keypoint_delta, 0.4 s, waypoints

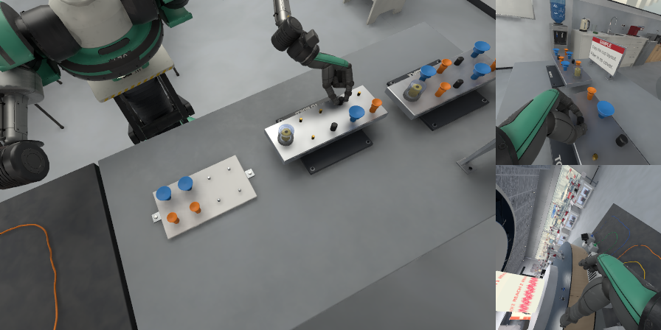R -655 172 95, 24 -10 -96, -91 32 -26, 96, tips 15 -12 123, 21 106 124, 4 106 125, -13 107 122, -28 104 102. L 210 584 478, 23 73 -64, -94 1 -33, 4, tips 16 -33 124, 16 -61 125, 7 -44 65, -10 -43 58, -21 -41 52. Base. Camera 665, -7 90 44, 100 8 0

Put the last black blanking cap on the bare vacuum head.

R500500500 L498498506494499497504499501t500504500i500496500m500500500r500500499l500500499 B500500500
